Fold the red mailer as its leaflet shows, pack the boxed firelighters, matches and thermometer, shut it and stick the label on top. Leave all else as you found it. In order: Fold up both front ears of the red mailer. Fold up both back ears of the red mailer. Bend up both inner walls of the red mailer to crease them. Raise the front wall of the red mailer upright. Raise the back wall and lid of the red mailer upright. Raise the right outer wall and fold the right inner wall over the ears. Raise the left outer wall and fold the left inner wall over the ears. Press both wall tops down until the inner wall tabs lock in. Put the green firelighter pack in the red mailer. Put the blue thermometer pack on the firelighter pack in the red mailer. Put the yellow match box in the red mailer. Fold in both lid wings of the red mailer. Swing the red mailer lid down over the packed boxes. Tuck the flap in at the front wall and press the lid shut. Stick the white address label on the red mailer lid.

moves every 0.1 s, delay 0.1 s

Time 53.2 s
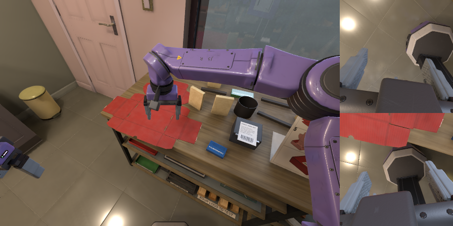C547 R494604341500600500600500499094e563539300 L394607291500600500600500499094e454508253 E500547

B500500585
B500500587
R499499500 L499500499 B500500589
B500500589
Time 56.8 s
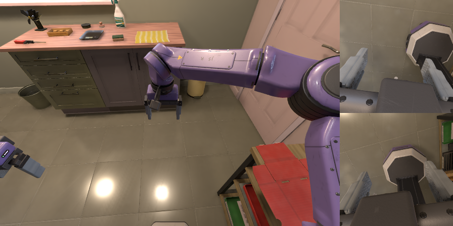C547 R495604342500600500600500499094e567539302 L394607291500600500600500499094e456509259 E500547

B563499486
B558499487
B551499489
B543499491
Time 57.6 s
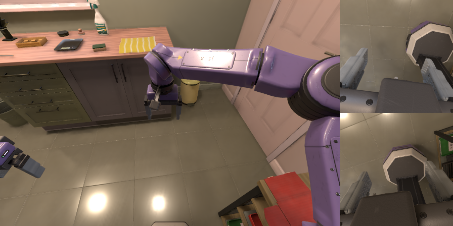C547 R495604341500600500600500499094e566539298 L394607291500600500600500499094e456508254 E500547

B500500493
B499500487
B500500478
B500500470
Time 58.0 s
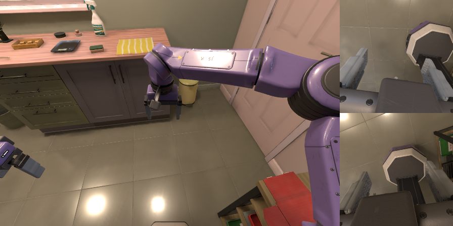C547 R495603342500600500600500499094e567539298 L394607291500600500600500499094e456509256 E500547

L501500502 B499500463
B499500456
R501499499 B499500449
B499500442
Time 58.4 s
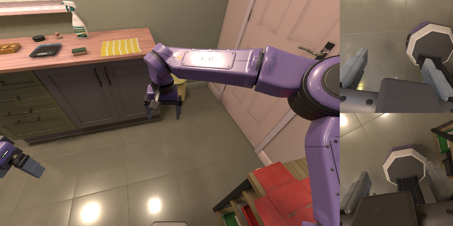C547 R495604342500600500600500499094e568539297 L394607291500600500600500499094e456509256 E500547

L501500501 B499500436
R501500500 B499500431
R501500500 B499500427
B498500423
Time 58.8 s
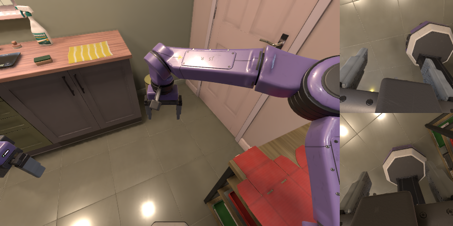C547 R495604342500600500600500499094e566539298 L394607291500600500600500499094e456509255 E500547

R501500499 B498500418
L501500500 B498500415
B499500413
B499500412
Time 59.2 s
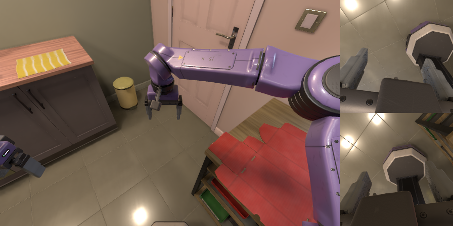C547 R495604342500600500600500499094e569539296 L394607292500600500600500499094e457509256 E500547

B499500412
B498500412
B498500412
B498500413
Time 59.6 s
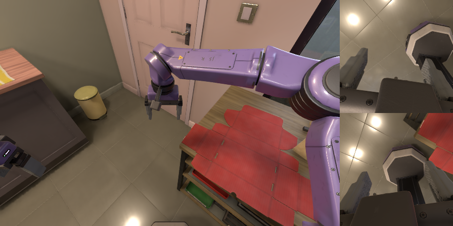C547 R495604341500600500600500499094e569539296 L394608292500600500600500499094e457509256 E500547

B499500416
B499500420
B499500423
B498500427
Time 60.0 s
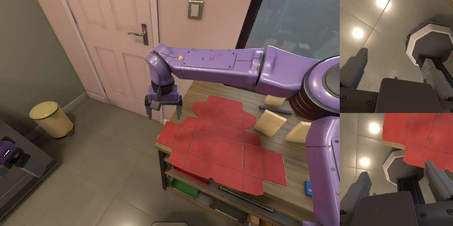C547 R495604341500600500600500499094e569539296 L394607292500600500600500499094e457509256 E500547

B498500432
L499499499 B499500438
B499500445
R499500501 L499500500 B499500451
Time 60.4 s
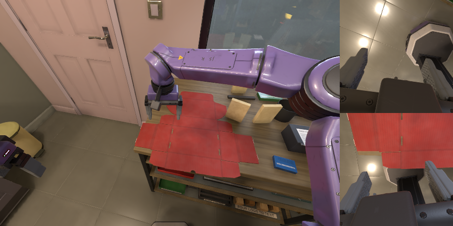C547 R495604342500600500600500499094e568539297 L394607292500600500600500499094e456509256 E500547

B499500458
B500500465
L500500499 B500500473
R499500500 B499500481
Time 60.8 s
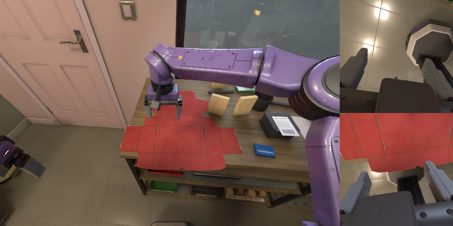C547 R495604342500600500600500499094e566539299 L394607291500600500600500499094e456509255 E500547

L499500499 B499500489
R498499499
hold
hold
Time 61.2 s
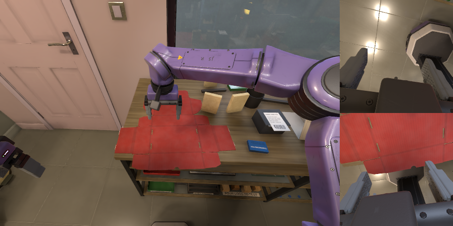C547 R495604342500600500600500499094e566539299 L394607291500600500600500499094e456509255 E500547

hold
L500500500
hold
hold
hold
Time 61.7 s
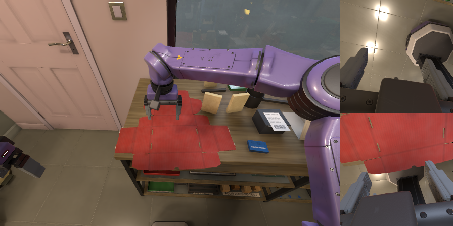C547 R495604342500600500600500499094e566539299 L394607291500600500600500499094e456509255 E500547

R501501502501501500500
R504503505503502499500
R508506509505505498500
R512509513507507497500
R516513517510509496500
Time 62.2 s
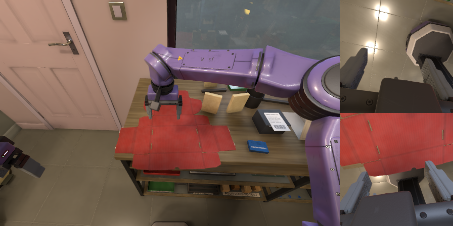C547 R496605344501600504600499496094e567539298 L394607291500600500600500499094e456509255 E500547

R520515522513511495500e508503501
R523517525516513495500
R526518528518514496500
R528518530520514497500
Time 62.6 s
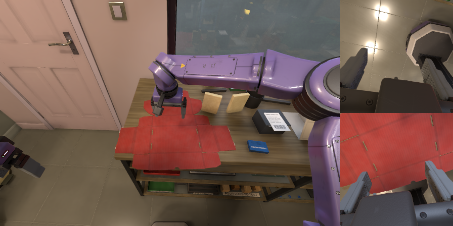C547 R502609350507599515599495485094e568540299 L394607291500600500600500499094e456509255 E500547

R528518531522514499500
R528517531524514501500
R526517530525513504500
R524517527526511507500
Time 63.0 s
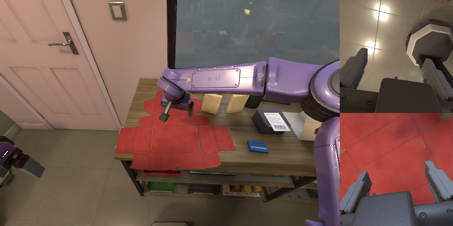C547 R512616361514591540594500466094e574540298 L394607291500600500600500499094e456509255 E500547

R519518522525508510500
R513518517523505514500e521507499
R499513513521500521500e522508498
R476498510519493530500e524507496
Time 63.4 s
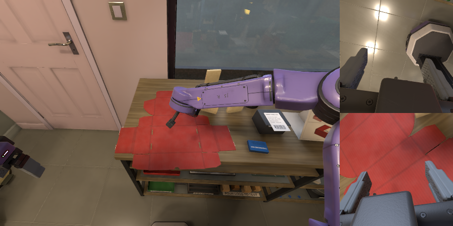C547 R518622369509577563589522460094e580543298 L394607291500600500600500499094e455508255 E500547

R452479506517484538500e527508494
R436462497513476542500e528508493
R432453484508471542500e529509492
R437449469503467539500e530510491
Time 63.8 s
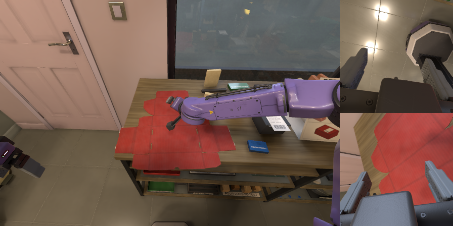C547 R506617371474562574579558479094e587544296 L394607291500600500600500499094e455508255 E500547

R446452455498464534500e530511490
R458457443494462527500e530512489
R471466433491462520500e529513488
R485476427489462512500e528513487
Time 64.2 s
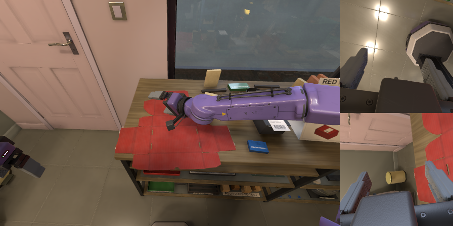C547 R485600356423539550549587507094e599548292 L394608291500600500600500499094e455508255 E500547

R499488425487463504500e527513486
R513500427487465496500e525513486
R526512433487469488500e524513486
R536520441489474481500e522513486
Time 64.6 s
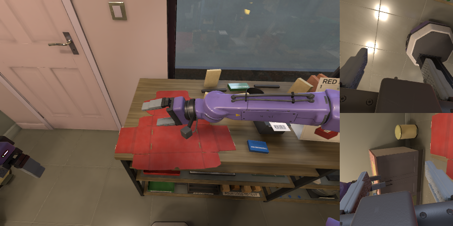C547 R485597331409540509541591513094e607552287 L394607291500600500600500499094e456508255 E500547

R546527451491479476500e521512485
R553531462493484472500e519512485
R559533474496488469500e517511486
R562533484498493468500e515510487
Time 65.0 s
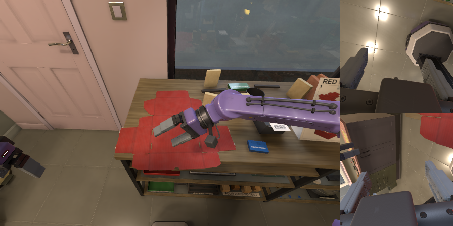C547 R498604316421559485557581515094e613555283 L394607291500600500600500499094e455509255 E500547

R564530494501497467500e514509487
R563526501503501468500e513508487
R561522506505503470500e511507488
R558517510506505472500e510506489
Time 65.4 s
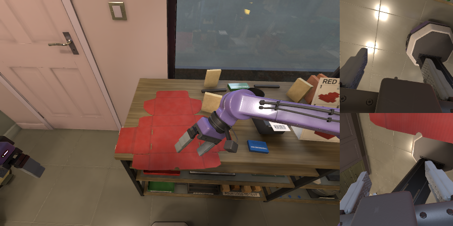C547 R521616312451586482584551518094e619559277 L394607291500600500600500499094e456509255 E500547

R553512512507506475500e509506490
R548508513507507478500e507505491
R541505513507507481500e507505492
R534502511507507484500e504502494
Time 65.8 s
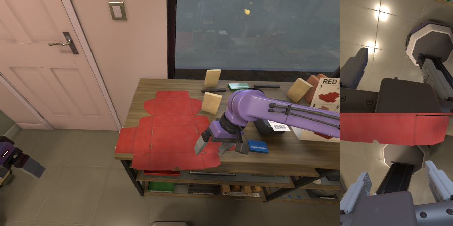C547 R539620315476597491596525514094e622561274 L394607291500600500600500499094e456509255 E500547

R527501509506505488500e503501495
R519500507504504491500e502500497
R511500505
R505499502501501497500
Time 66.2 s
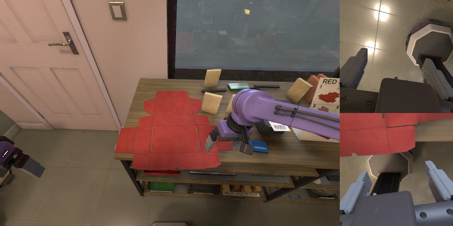C547 R548621318490599499599510510094e623562272 L394607291500600500600500499094e455509255 E500547

hold
hold
R500500500
hold
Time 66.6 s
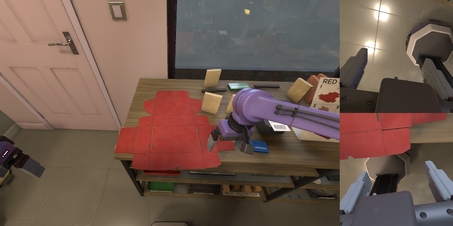C547 R549621319492600499599508509094e623562272 L394607291500600500600500499094e456509255 E500547

hold
L501501501
L502503503
L505508508500499500500e494499503
L509514514499498499500e490499505
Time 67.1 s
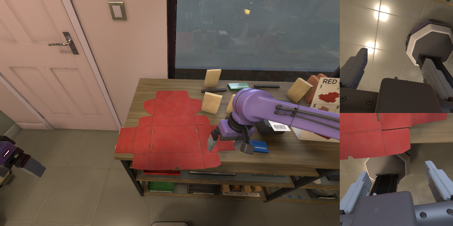C547 R549621319492600499599509509094e623562272 L394608292500600500600500500094e455509255 E500547

L515520521499497498500e485499508
L522526528500497498500e481500511
L531531534501496497500e478499512
L541535538503496496500e474500514
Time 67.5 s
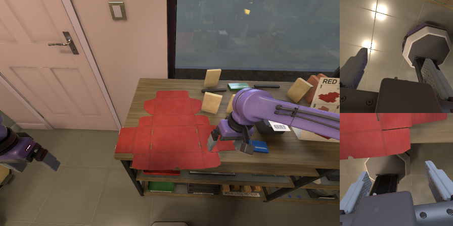C547 R549621319492600499599509509094e623562272 L401616300502600499600498503094e450508259 E500547

L553537543504494493500e470502515
L565535546506493491500e466503516
L579532549508492488500e463505516
L594525546509490484500e461507516
